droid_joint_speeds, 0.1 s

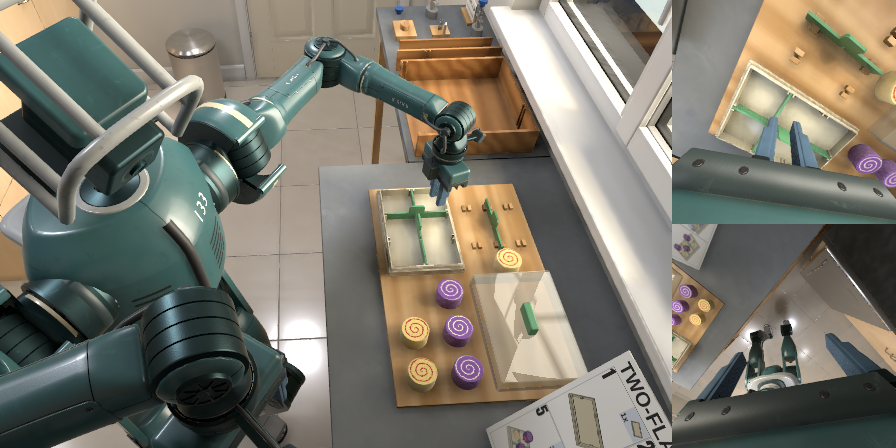R joints 152 35 -118 95 -42 99 -129, 379 -173 422, 0 0 -100, 0 -100 0, 110. L joints 110 98 -115 103 -93 86 -121, 329 527 95, -1 -1 -100, 80 -60 0, 19. Torso joints 427. Base. Camera 541 -261 947, -33 55 -77, 86 52 0

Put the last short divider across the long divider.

[-0.01, -0.01, 0.00, -0.01, 0.00, 0.00, -0.01, 0.00, -0.15, -0.48, -0.01, -0.62, 0.23, -0.17, 1.10, 0.83, 0.000, 0.000, 0.000, 0.00]
